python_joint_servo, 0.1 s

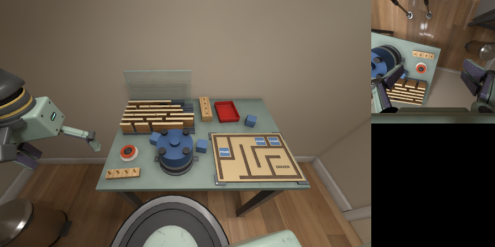R joints -109 107 56 124 55 106 155, 463 209 236, 0 0 -100, 0 100 0, 120. Torso joints 616. Base. Head -14 49. Camera 232 -19 543, 64 -16 -75, -24 -97 0
arm.servo_j([-1.904, 1.876, 0.969, 2.161, 0.960, 1.856, 2.699])
arm.gripper.move(0.120)
torso.move(0.616)
base.move(0.000, 0.000, 0.000)
head.move(-0.239, 0.850)

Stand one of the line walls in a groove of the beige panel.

arm.servo_j([-1.898, 1.880, 0.974, 2.158, 0.962, 1.851, 2.689])
